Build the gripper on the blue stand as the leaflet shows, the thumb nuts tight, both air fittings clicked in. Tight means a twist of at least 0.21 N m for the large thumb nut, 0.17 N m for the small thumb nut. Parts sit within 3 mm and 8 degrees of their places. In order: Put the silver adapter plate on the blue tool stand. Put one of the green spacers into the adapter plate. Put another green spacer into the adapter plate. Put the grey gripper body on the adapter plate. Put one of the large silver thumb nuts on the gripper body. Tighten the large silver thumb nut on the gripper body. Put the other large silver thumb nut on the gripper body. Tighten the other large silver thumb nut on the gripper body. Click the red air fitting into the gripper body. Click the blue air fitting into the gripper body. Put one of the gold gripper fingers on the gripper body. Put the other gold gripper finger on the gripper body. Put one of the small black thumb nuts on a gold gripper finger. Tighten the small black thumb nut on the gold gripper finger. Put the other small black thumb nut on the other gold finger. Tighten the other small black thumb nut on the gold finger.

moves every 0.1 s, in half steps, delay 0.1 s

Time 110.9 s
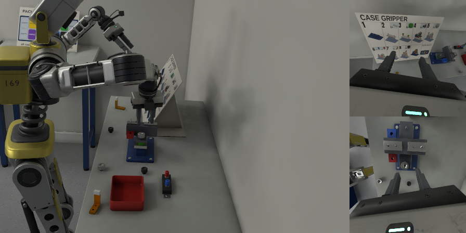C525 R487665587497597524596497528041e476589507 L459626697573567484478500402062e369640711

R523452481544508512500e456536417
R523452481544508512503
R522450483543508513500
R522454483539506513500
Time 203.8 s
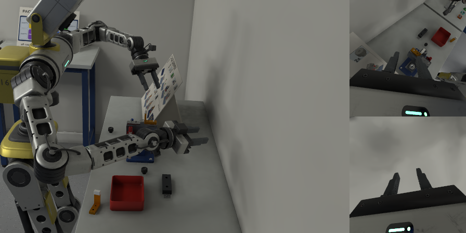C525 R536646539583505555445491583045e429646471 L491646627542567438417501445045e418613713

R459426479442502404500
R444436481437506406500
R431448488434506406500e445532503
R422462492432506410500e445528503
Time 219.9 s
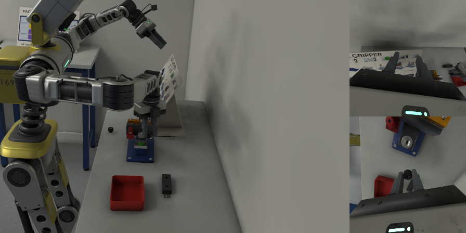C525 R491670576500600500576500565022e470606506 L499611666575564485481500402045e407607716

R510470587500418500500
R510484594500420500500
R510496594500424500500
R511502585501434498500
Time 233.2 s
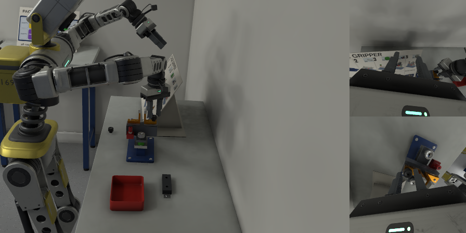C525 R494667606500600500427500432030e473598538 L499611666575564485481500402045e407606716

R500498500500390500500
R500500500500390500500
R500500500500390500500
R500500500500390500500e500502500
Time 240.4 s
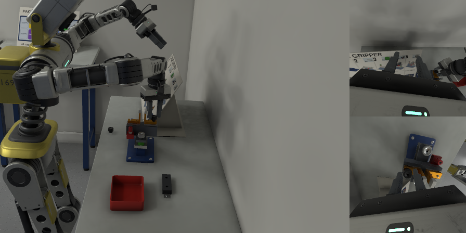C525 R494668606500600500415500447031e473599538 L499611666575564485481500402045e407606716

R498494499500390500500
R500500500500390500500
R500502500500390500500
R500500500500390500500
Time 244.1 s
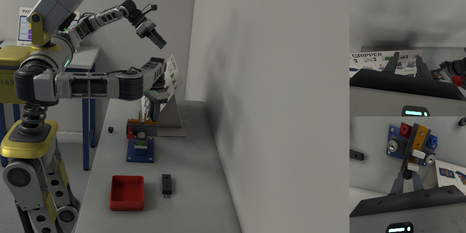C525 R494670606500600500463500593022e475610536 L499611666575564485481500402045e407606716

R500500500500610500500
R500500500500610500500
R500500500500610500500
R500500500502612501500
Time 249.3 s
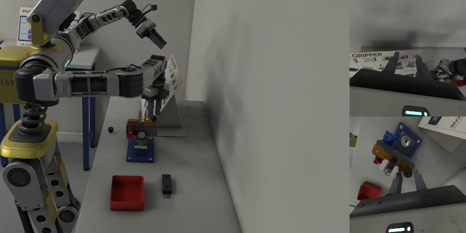C525 R494667606500600500556500583030e474608536 L499611666575564485481500402045e407606716

R500504500500390500500
R500510500500390500500
R500512500500390500500
R500510500500390500500
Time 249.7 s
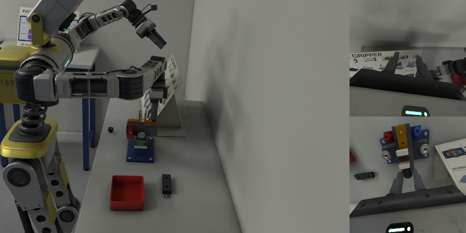C525 R494669606500600500479500598026e474610536 L499611666575564485481500402045e407606716

R500506500500390500500
R500504500500396500500
R500502500500434500500
hold
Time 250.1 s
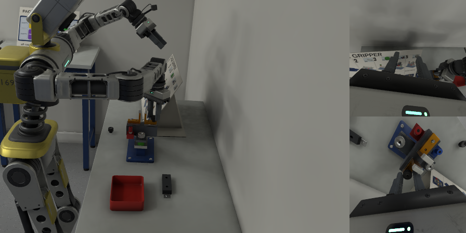C525 R494670606500600500416500554026e475611536 L499611666575564485481500402045e407606716

R500500500500496500500
hold
hold
R500500500500500500473
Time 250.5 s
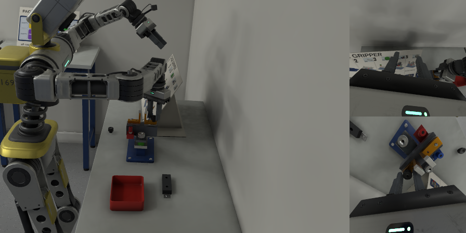C525 R494670606500600500415500553026e475611536 L499611666575564485481500402045e407606716

hold
hold
hold
R500500500501508498500
R500500500501546498500
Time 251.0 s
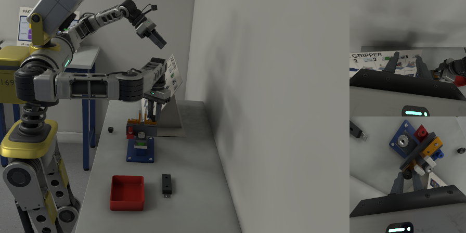C525 R494670606500600500415500553022e475611536 L499611666575564485481500402045e407606716

R500500500500586500500
R500500500500606500500e500492500
R500500500500610500500 Le503502499
R500500500500610500500e499488502
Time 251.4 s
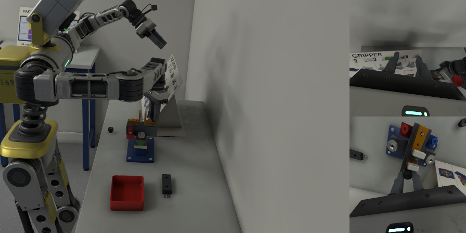C525 R494670606500600500453500588022e475611536 L499611666575564485481500402045e407606716

R500500500500610500500
R500498500500610500500
R500498500500610500500
R500498500500610500500
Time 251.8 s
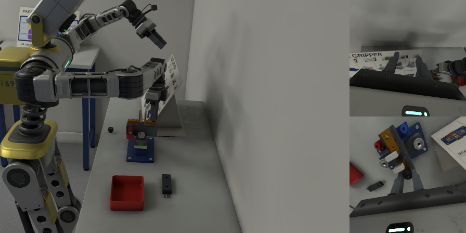C525 R494670606500600500531500595022e474609536 L499611666575564485481500402045e407607716

R500498500500610500500
R500498500500612500500
R500498500500612500500
R500498500500610500500
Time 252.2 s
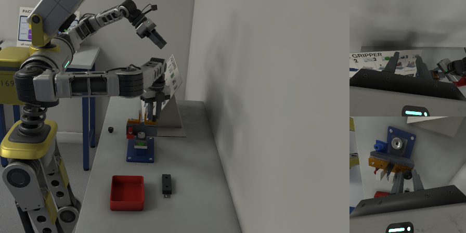C525 R494670606500600500590500543022e474608537 L499611666575564485481500402045e407607716

R500498500500610500500
R500498500502610501500
R498498499502610501500
R498498499500610500500
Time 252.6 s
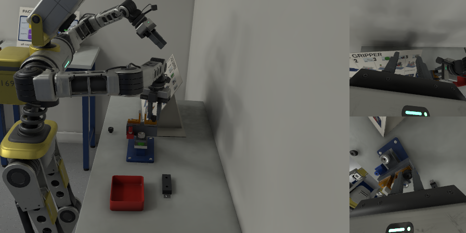C525 R494670606500600500589500455022e474607537 L499611666575564485481500402045e407607716

R500498500500610500500
R500500500500612500500
R500500500500612500500
R499498502500612500500
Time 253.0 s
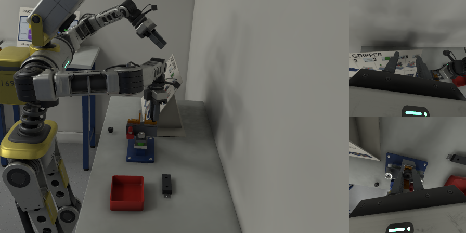C525 R494670606500600500539500408022e474606537 L499611666575564485481500402045e407607716

R499498502502612501500
R499498502502612501500
R499500502500614500500
R500500500500614500500
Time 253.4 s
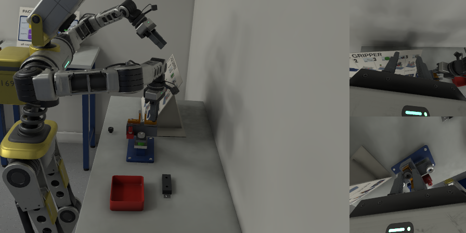C525 R494670606500600500461500408024e474604537 L499611666575564485481500402045e407607716

R500500500500612500500
R500500500500614500500
R500500500500606500500
R500500500500566500500
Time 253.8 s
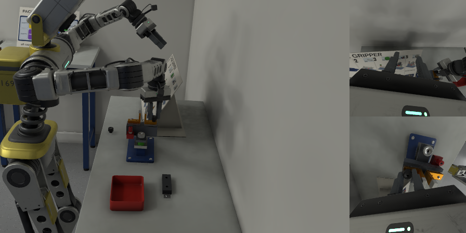C525 R494670606500600500406500466023e474603538 L499611666575564485481500402045e407607716

R498500499500528500500
hold
hold
R498500499500502500510
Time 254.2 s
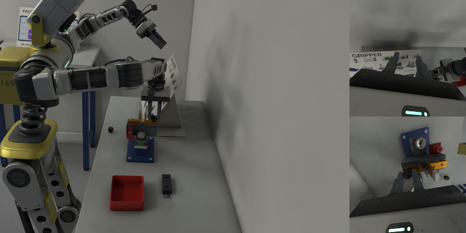C525 R494670606500600500400500494023e473602538 L499611666575564485481500402045e407607716

R498500499500502500504
hold
hold
R500500500
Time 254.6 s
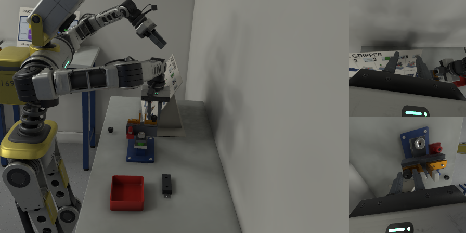C525 R494670606500600500400500495026e473602538 L499611666575564485481500402045e407607716

hold
hold
R500480500
R500458500500498500504
R500432500
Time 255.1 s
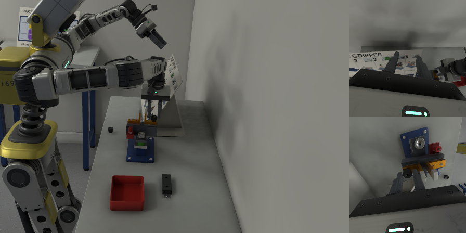C525 R494667606500600500400500495027e473601538 L499611666575564485481500402045e407607716

R500418500500500500511
R500414500
R500420500499500502504
R500440500
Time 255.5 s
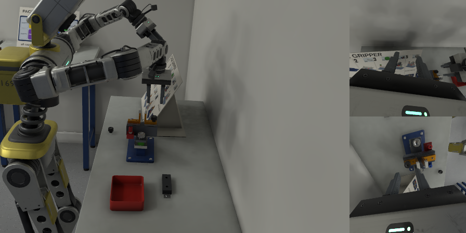C525 R494648606500600500400500495043e471591537 L499611666575564485481500402045e407607716

R500460500500500500500
R500480500
hold
hold
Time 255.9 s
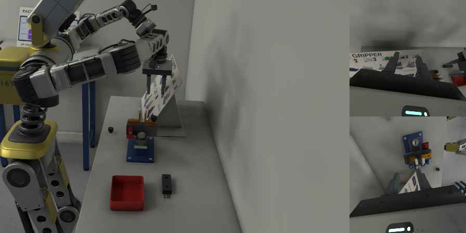C525 R494643606500600500400500495043e470589538 L499611666575564485481500402045e407607716

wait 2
R498502503502498501500
R494506506503494502500
R491508511505488503500e502500501
R487512518507482504500e502500501
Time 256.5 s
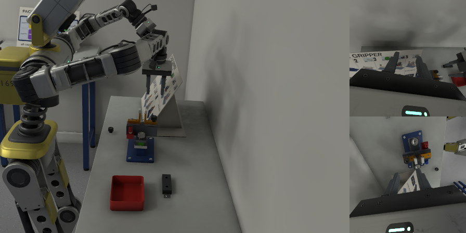C525 R493644607499600501400499492043e470590537 L499611666575564485481500402045e407607716

R481514524511478504500e502502504
R478518529513474505500e502508501
R476518530515468506500e503510502
R470520536518464508500e503510502
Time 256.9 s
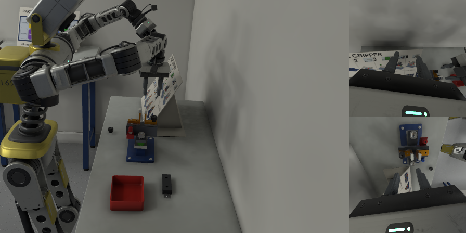C525 R489647612495599509403497474043e471590538 L499611666575564485481500402045e407607716

R465522540522462506500e503512502
R461522544525460505500e503514502
R457520547529456505500e503512502
R453518549532454505500e504514505
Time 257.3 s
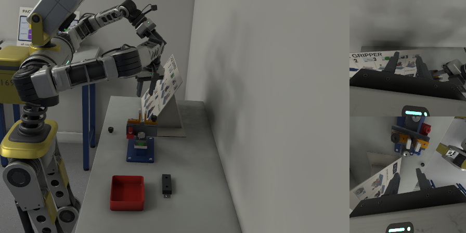C525 R482651621485596522415500447043e471593539 L499611666575564485481500402045e407607716

R452518551535454504500e504518505
R448516553537454500500e504520505
R446512554540454498500e504520505
R444508553544454496500e504520505
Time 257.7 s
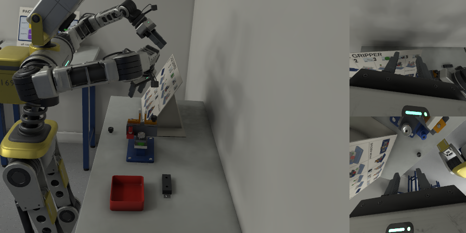C525 R471655632473588539438515423043e472596540 L499611666575564485481500402045e407607716

R445506551548458493500e504522500
R446502550549460491500e503520502
R449500549551464488500e503522502
R451498548551468483500e503524506
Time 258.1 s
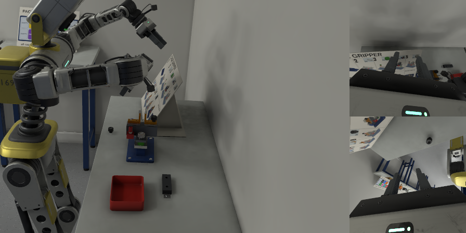C525 R458656644461570560468550420043e473602541 L499611666575564485481500402045e407607716

R455496546552474482500e502522504
R462494542551478479500e502524504
R467496537550484474500e502526504
R474498533547490472500e501526505
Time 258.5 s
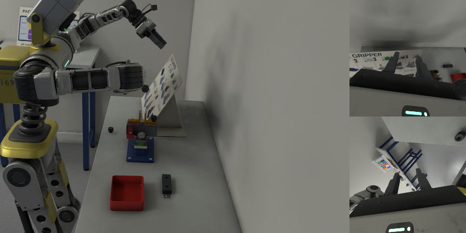C525 R450655652459553574488577438043e474605542 L499611666575564485481500402045e407607716

R478500529542494467500e500524507
R482502527537498464500e500528507
R488506521534502462500e500526504 Le500500500
R494512515529504461500
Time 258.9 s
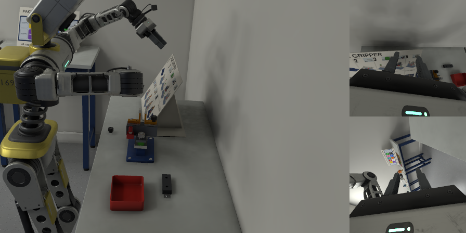C525 R445655659467538586511592463043e474611543 L499611666575564485481500402045e407607716

R500518512522508457500e499524506 Le500500500
R500522507516510456500e499520506
R503528499510510455500e498520508
R505530496505510455500e498526503
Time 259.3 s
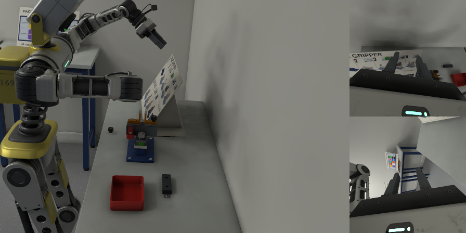C525 R445660660485532594541588476043e474617545 L499611666575564485481500402045e407607716

R505534491498510455500e497526505
R504540486494508455500e498520503
R504542481489506455500e498518503
R503542479486506457500e497518505
